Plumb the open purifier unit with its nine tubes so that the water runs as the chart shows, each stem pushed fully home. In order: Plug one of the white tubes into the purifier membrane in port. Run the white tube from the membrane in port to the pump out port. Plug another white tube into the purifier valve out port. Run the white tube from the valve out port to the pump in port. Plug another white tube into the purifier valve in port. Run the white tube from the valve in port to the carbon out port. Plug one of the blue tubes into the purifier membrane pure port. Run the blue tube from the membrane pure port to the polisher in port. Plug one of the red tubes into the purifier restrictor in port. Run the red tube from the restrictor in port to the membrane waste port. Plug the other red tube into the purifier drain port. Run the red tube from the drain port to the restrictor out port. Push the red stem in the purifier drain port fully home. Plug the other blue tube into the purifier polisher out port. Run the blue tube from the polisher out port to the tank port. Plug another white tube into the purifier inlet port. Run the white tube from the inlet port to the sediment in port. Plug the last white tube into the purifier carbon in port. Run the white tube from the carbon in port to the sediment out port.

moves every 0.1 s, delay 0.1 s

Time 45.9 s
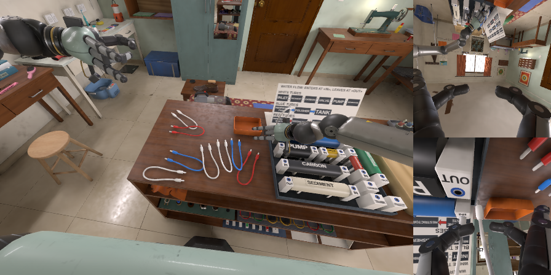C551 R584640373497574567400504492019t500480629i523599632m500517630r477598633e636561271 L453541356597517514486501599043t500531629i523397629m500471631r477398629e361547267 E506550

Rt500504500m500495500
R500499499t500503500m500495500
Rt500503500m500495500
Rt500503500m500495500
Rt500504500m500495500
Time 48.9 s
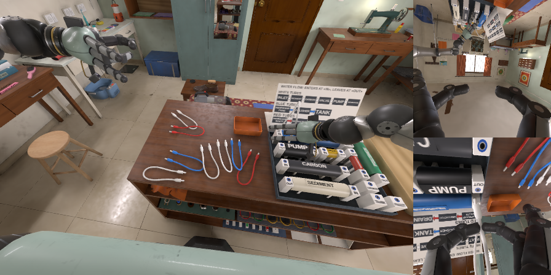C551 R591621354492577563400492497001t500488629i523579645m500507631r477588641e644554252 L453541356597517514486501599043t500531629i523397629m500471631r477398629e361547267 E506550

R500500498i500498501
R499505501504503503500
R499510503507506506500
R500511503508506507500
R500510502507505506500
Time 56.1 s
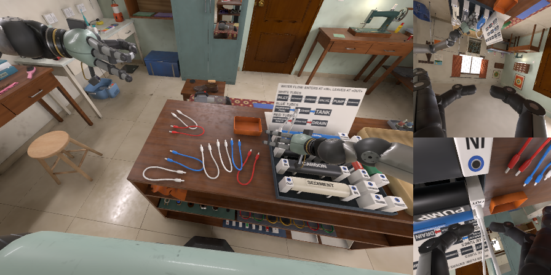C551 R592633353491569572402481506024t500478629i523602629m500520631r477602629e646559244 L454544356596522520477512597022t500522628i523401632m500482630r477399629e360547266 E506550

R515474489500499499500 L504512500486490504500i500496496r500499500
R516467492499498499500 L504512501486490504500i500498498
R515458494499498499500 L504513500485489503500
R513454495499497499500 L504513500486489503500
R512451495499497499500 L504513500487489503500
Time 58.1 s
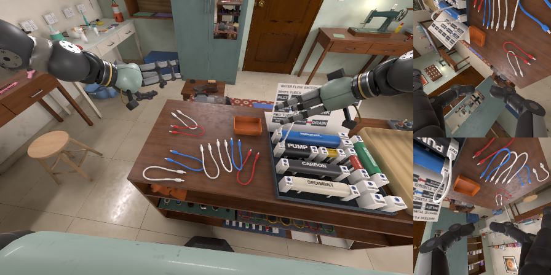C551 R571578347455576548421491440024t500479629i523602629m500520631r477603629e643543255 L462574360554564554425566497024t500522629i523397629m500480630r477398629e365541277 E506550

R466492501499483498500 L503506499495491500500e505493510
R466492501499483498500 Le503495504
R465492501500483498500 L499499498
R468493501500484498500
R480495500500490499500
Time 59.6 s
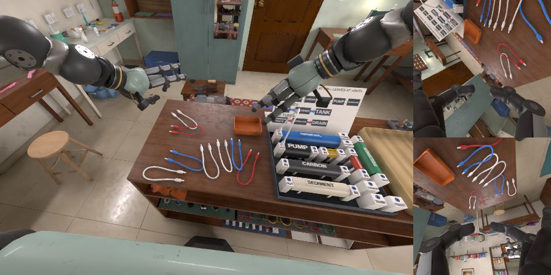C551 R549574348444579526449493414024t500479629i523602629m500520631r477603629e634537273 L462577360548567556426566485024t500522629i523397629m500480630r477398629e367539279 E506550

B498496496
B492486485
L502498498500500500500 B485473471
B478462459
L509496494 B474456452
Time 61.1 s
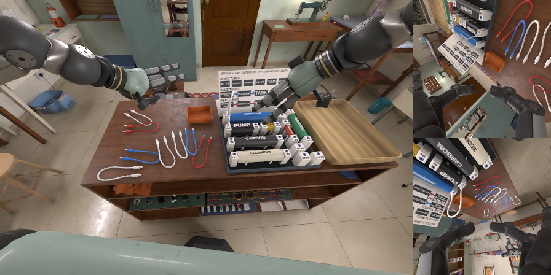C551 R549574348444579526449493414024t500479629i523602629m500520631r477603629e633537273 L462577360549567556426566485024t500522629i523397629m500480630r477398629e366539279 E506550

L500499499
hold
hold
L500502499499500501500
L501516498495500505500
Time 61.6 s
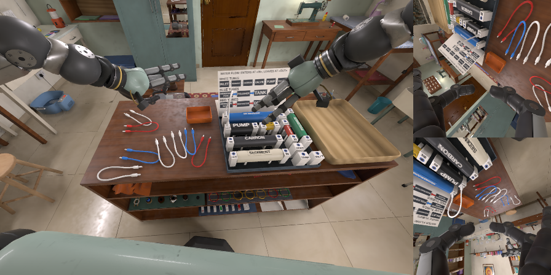C551 R549574348444579526449493414024t500479629i523602629m500520631r477603629e634537273 L463578360548568555426566484024t500522629i523397629m500480630r477398629e367539280 E506550

L501533498490500509500
L501541500488500511500
L501542500488500511500
L501541500488500511500e523495529
L500541499488500511500e525495529
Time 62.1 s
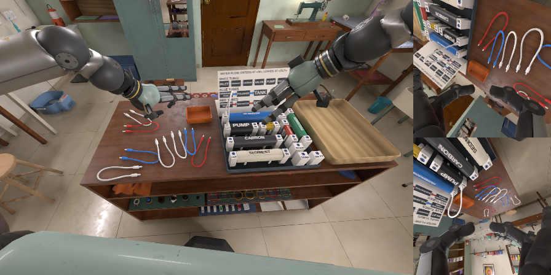C551 R549574348444579526449493414024t500479629i523602629m500520631r477603629e634537273 L462601360532587537415543471024t500522629i523397629m500480630r477398629e376537293 E506550

L500541498488501512500
L500542498487501512500
L501542500487500511500
L501542500488500511500
L501543499488500511500e538507528
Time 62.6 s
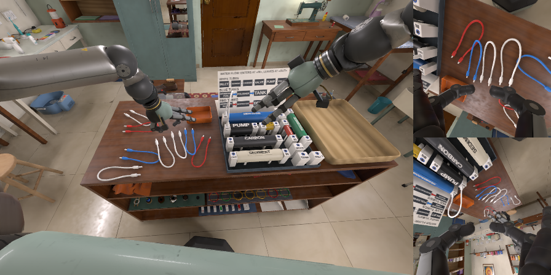C551 R549574348444579526449493414024t500479629i523602629m500520631r477603629e633537273 L462623360514598516408519465024t500522629i523397629m500480630r477398629e392540309 E506550

L501539499489500511500e540499525
L500522499494500507500e527496515
hold
L498499499500500500500
hold
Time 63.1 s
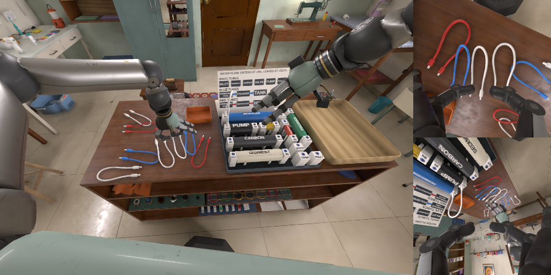C551 R549574348444579526449493414024t500479629i523602629m500520631r477603629e633537273 L462634360504600505407506464024t500522629i523397629m500480630r477398629e403539316 E506550

hold
L500512500496501494500
L499525500492502488500
L497530499492502487500
L497528499493501489500
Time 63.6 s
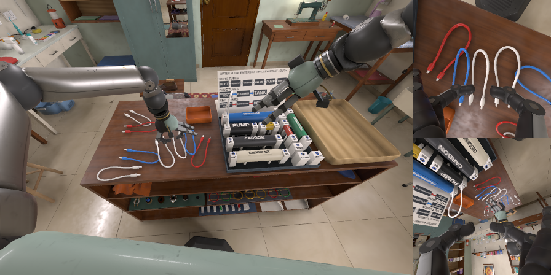C551 R549574348444579526449493414024t500479629i523602629m500520631r477603629e634537273 L462645360519598494408516465024t500522629i523397629m500480630r477398629e400546314 E506550

L499526499494501491500
L500525499496501494500
L500523499498500496500
L500519499
L500515499e506505504
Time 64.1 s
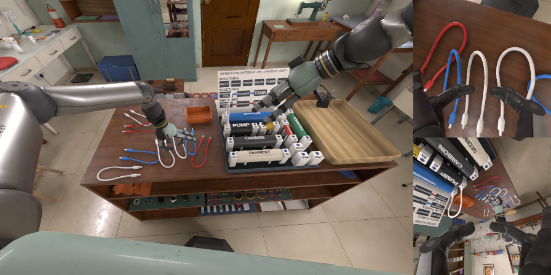C551 R549574348444579526449493414024t500479629i523602629m500520631r477603629e633537273 L462657360527595488409522464024t500522629i523397629m500480630r477398629e400556315 E506550

L500513499e507503504
L500506499e504503502
Le502502502
hold
hold
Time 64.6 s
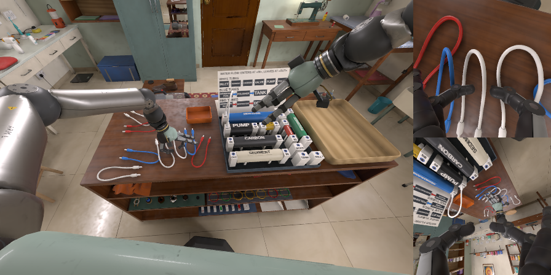C551 R549574348444579526449493414024t500479629i523602629m500520631r477603629e633537273 L462660360527596489409522464024t500522629i523397629m500480630r477398629e401556316 E506550

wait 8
Lt500497500m500503500
Lt500495500m500505500
hold
Lt500496500m500505500
Lt500497500m500505500
Lt500497500m500505500
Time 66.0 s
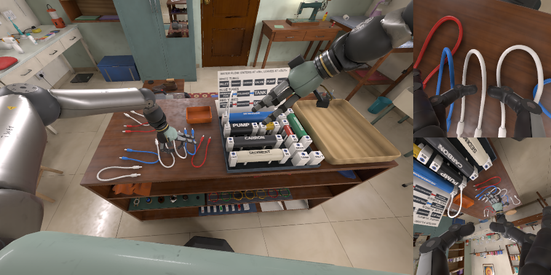C551 R549574348444579526449493414024t500479629i523602629m500520631r477603629e633537273 L462660360527596489409522464014t500517629i523397629m500486630r477398629e401556315 E506550

Lt500497500m500505500
Lt500496500m500505500
Lt500496500m500505500
Lt500496500m500505500
Lt500495500m500505500
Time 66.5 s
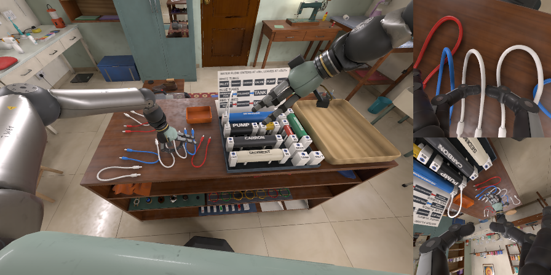C551 R549574348444579526449493414024t500479629i523602629m500520631r477603629e633537273 L462660360527596489409522464004t500513630i523397629m500492631r477398629e401556315 E506550

Lt500499499m500503499
Lt500496497i500501501m500506496r500501500
Lt500493495i500505504m500511493r500504503
Lt500490494i500506505m500514491r500507506
Li500506505r500506505
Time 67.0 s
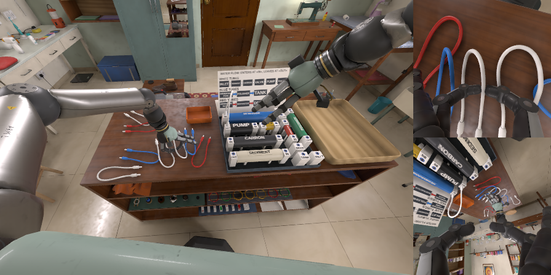C551 R549574348444579526449493414024t500479629i523602629m500520631r477603629e633537273 L462660360527596489409522464003t500513630i523401632m500492631r477404635e401556315 E506550

Li500506505r500505504
Li500506505r500504503
Li500507505r500504503
Li500507504
Li500507504
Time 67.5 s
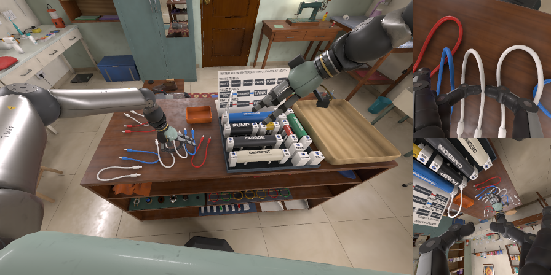C551 R549574348444579526449493414024t500479629i523602629m500520631r477603629e633537273 L462660360527596489409522464003t500513629i523409638m500492631r477409639e401556315 E506550

Li500507504
L500498499i500507504r500501501
Li500507504
L499498499i500506503
L499498499
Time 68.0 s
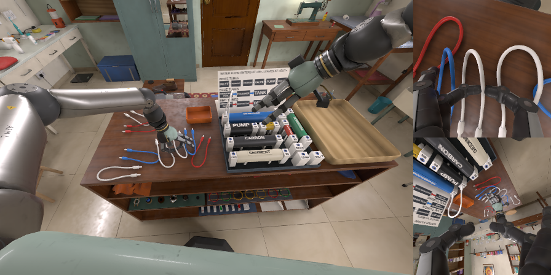C551 R549574348444579526449493414024t500479629i523602629m500520631r477603629e633537273 L462660360527596489409522464003t500512629i523419644m500492631r477411640e401556315 E506550

hold
hold
Li500501500
hold
hold
L500492499
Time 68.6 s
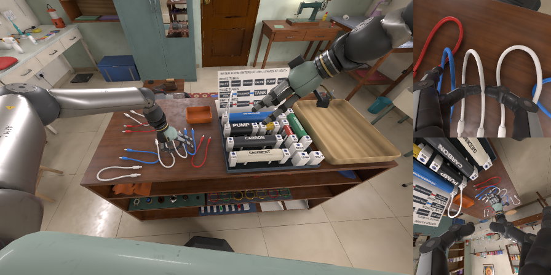C551 R549574348444579526449493414024t500479629i523602629m500520631r477603629e633537273 L462659360527596489409522464002t500512629i523423645m500492631r477411640e401556315 E506550

L500483499
L500476499501500501500
L500472498502500502500
L500466499505499504500
L500461499508498506500
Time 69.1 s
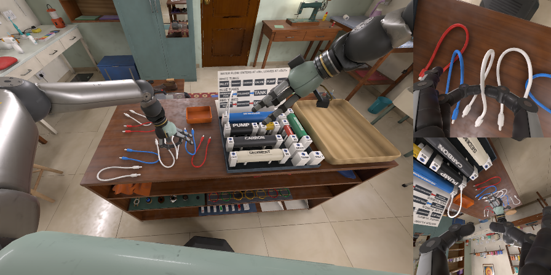C551 R549574348444579526449493414024t500479629i523602629m500520631r477603629e633537273 L462648360525596491409521465002t500512629i523422645m500492631r477411640e398549313 E506550

L501457498511497507500
L501455497512496507500
L500454498511494504500e492477491
L500456498509491500500e490479489
L499459498507488496500e487485487
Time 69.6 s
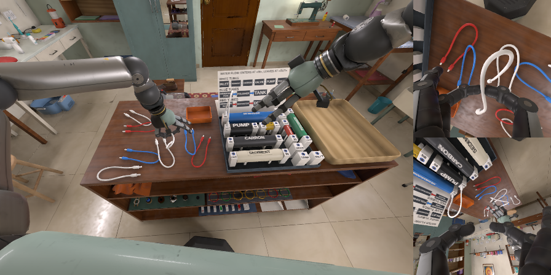C551 R549574348444579526449493414024t500479629i523602629m500520631r477603629e633537273 L462622360516598515411521459002t500512629i523422645m500492631r477411640e392537308 E506550

L499460499505486492500e483490484
L499461499504486490500
L499462498503486490500
L500464498502486489500
L501468499501487488500
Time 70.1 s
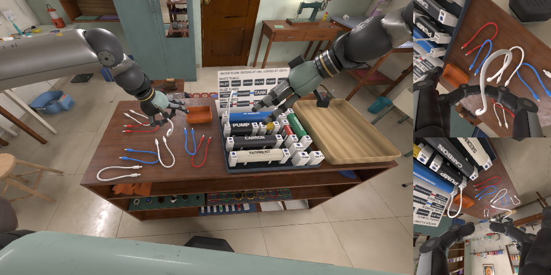C551 R549574348444579526449493414024t500479629i523602629m500520631r477603629e634537273 L462603360526593527428537441002t500512629i523422645m500492631r477411640e382533299 E506550

L501470499500487487500
L501473499498488487500
L501473499498489486500
L501473499498489486500e489501486
L502474498498489486500e489501486
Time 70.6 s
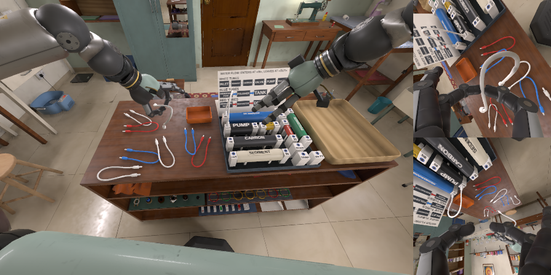C551 R549574348444579526449493414024t500479629i523602629m500520631r477603629e634537273 L463588360541585533455551427002t500512629i523422645m500492631r477411640e375534290 E506550

L503474498498489486500
L503476498496491486500
L504477499494494486500
L506477500492497485500
L507478500491498484500
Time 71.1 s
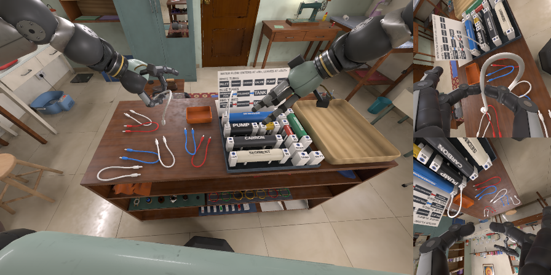C551 R549574348444579526449493414024t500479629i523602629m500520631r477603629e634537273 L466573360559573534484552416002t500512629i523422645m500492631r477411640e371536285 E506550

L507479499491499484500
L507480498491500485500
L507479499491500485500
L508480499491500484500
L509481499490500485500
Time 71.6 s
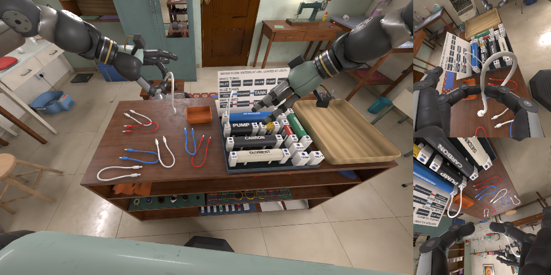C551 R549574348444579526449493414024t500479629i523602629m500520631r477603629e634537273 L470562360578558523498539408002t500512629i523422645m500492631r477411640e369540284 E506550

L509483498490502486500
L512486498490505488500e505503509
R497499498500501500500 L514490499490508489500e510500514
R480498496500506501500 L516493499491511491500
R461497493500511502500 L518496499491513492500
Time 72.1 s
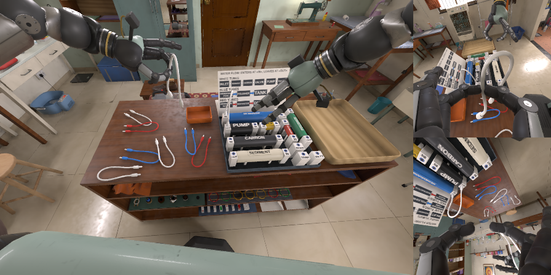C551 R548574348445579527448493415024t500479629i523602629m500520631r477603629e633537274 L476555359590544506496523403002t500512629i523422645m500492631r477411640e373541289 E506550

R452497491500514503500 L518496499490513492500
R450496491500514503500 L517497499490513492500
R451496491499514503500 L518496499490514492500
R451495492499514503500e470485529 L519496499490514492500
R452496492500514503500e465482529 L519497499490513493500
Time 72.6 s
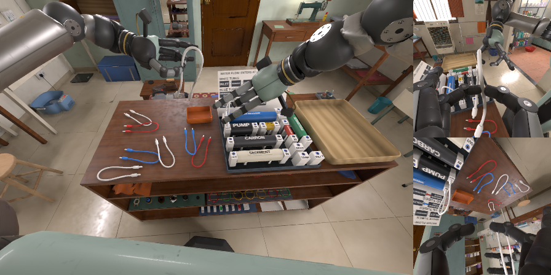C551 R519572344450576541426488433024t500479629i523602629m500520631r477603629e621532288 L488553359593526473471505405002t500512629i523422645m500492631r477411640e385543303 E506550

R455496491500513503500 L517497498491512493500
R472497493500508502500 L511498498495507496500
R491498497500503501500
L502498497500500500500
hold
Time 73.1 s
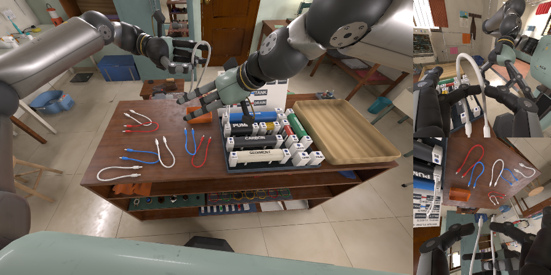C551 R506571342454575547419486443024t500479629i523602629m500520631r477603629e610527295 L492552358590518461460500408002t500512629i523422645m500492631r477411640e392545309 E506550

hold
hold
hold
R501500499 L501500499
hold
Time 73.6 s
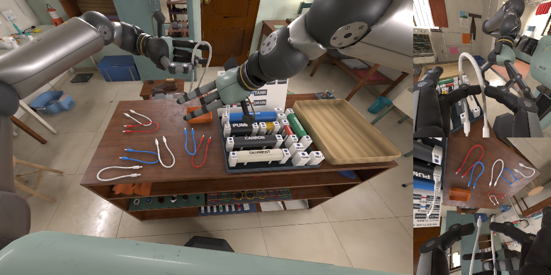C551 R506571342454575547419485443024t500479629i523602629m500520631r477603629e610527295 L492552358590518461460499408002t500512629i523422645m500492631r477411640e392545309 E506550

hold
hold
hold
hold
hold
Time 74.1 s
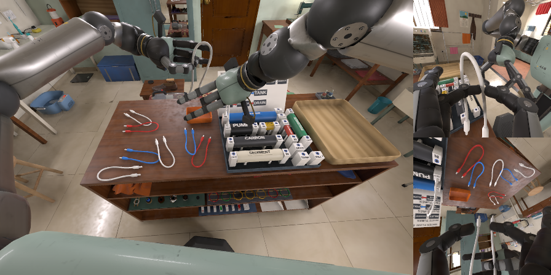C551 R506571342454575547419485443024t500479629i523602629m500520631r477603629e610527295 L492552359590518461460499408002t500512629i523422645m500492631r477411640e392545309 E506550

hold
hold
R495499495500508500500
R489499492500516500500e475477508
R486499490501518500500e467465505
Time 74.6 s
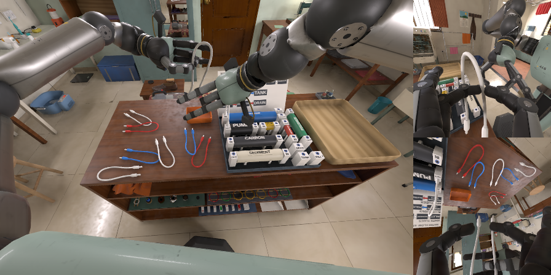C551 R504571341459575552413485453024t500479629i523602629m500520631r477603629e604522297 L492552358590518461460499408002t500512629i523422645m500492631r477411640e391545309 E506550

R486499490501518500500e463462502
R487499490500519500500e458462500
R489499491500517500500e458465497
R495499494500510500500e474480497
R499499497500504500500
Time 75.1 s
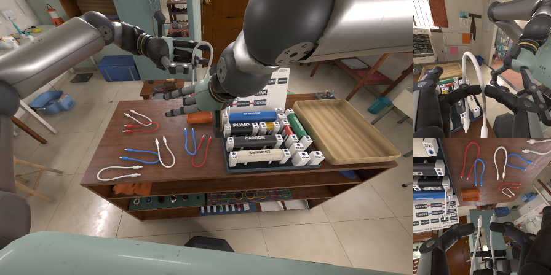C551 R498571337476575562403485481024t500479629i523602629m500520631r477603629e586504296 L492552359590517461460500408002t500512629i523422645m500492631r477411640e392545309 E506550

hold
hold
hold
hold
hold
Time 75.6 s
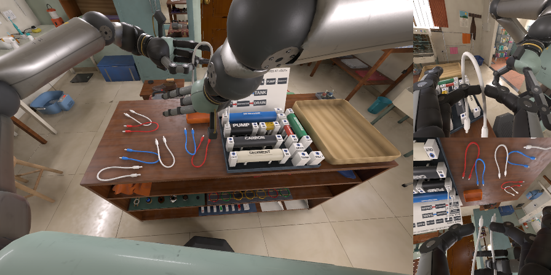C551 R498571337477575562403485481024t500479629i523602629m500520631r477603629e585504296 L492552359590518461460499408002t500512629i523422645m500492631r477411640e392545309 E506550

R501499497
hold
hold
hold
hold
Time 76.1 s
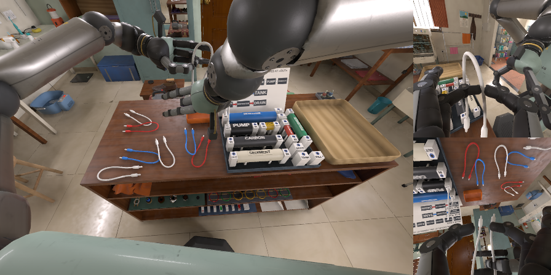C551 R498571337477575562403485481024t500479629i523602629m500520631r477603629e585504296 L492552359590518461460499408002t500512629i523422645m500492631r477411640e392545309 E506550

R501502508503493502500e516508499
R501504518506487504500e532520500
R503505522506485505500e539531502
R503505522506484506500e539536501
R502505522507484506500
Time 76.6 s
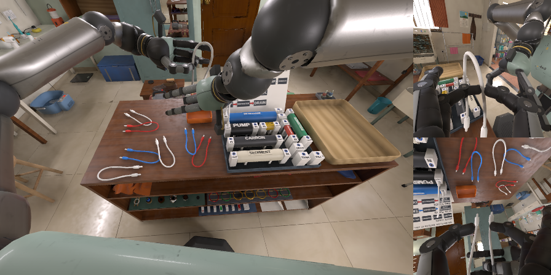C551 R498573346459568561410482460024t500479629i523602629m500520631r477603629e600514296 L493552359590518461460499408002t500512629i523422645m500492631r477411640e392545309 E506550

R502504522507485505500
R501504521507485505500
R499503520506486505500
R497502519505490504500
R495500517504493503500
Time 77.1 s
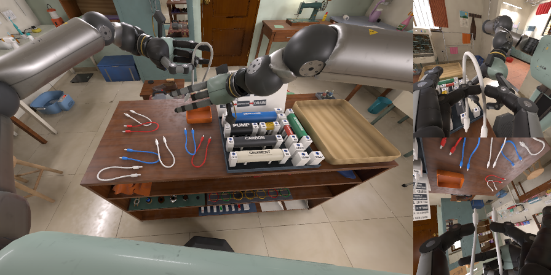C551 R497575359440557556424481437024t500479629i523602629m500520631r477603629e612531295 L492552358590518461460499408002t500512629i523422645m500492631r477411640e391545309 E506550

R491499515
R490498512
R493498506
hold
hold
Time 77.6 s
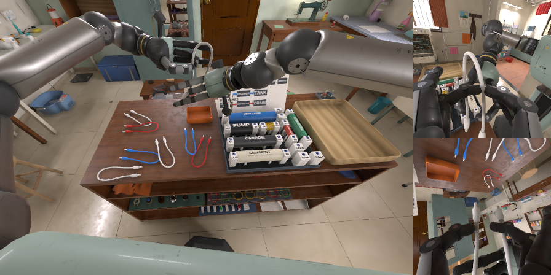C551 R494575364437555555427481434024t500479629i523602629m500520631r477603629e610533297 L492552358590518461460499408002t500512629i523422645m500492631r477411640e392545309 E506550

hold
hold
R500499499
Rt500501500m500498500
R502500501t500505500m500495500
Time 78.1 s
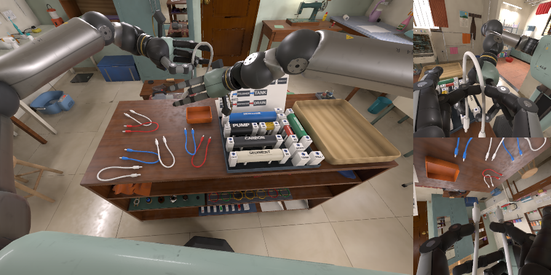C551 R494575364437555555427481434023t500479629i523602629m500520631r477603629e609533297 L492552358590518461460499408002t500512629i523422645m500492631r477411640e392545309 E506550

R504500503
Rm500495500
Rt500503500m500495500
R501499499t500503500m500495500
Rt500503500m500495500
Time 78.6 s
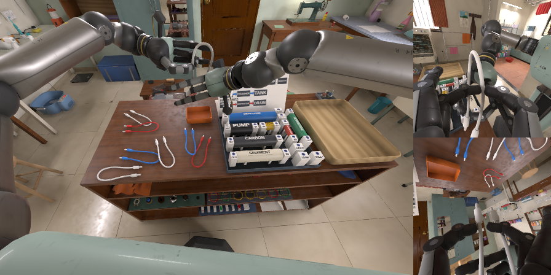C551 R495575365437555555427481434012t500484629i523602629m500514631r477603629e610533297 L492552358590518461460500408002t500512629i523422645m500492631r477411640e391545309 E506550

Rt500504500m500495500
Rt500504500m500495500
Rt500504500m500495500
Rt500504500m500495500
Rt500505499m500494499
